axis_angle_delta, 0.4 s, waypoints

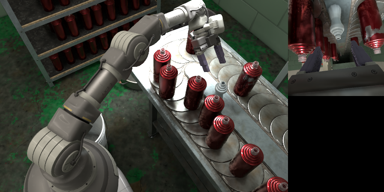R 677 63 940, 0 -74 -67, 100 2 -2, 72. Camera 119 -348 1717, 27 47 -84, 85 -52 -2

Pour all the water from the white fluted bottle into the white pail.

position: 0.8 -0.3 -1.5; rotation: -0.41 -0.49 -0.77 2.7
